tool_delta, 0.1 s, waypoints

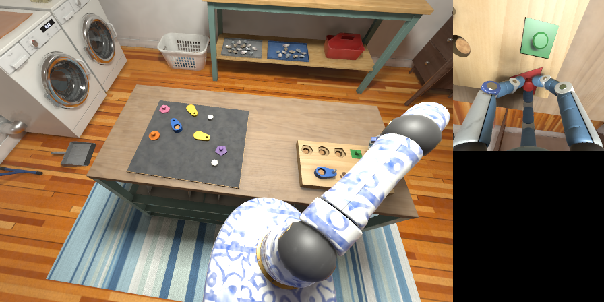R 649 722 427, 0 100 1, 42 -1 91, 15, tips 0 -15 146, 13 8 147, -14 7 146. Base. Camera 777, 0 85 52, 100 0 0

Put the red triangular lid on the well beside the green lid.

R500500501500500500502t500499500i501501500m499501500 B500500500
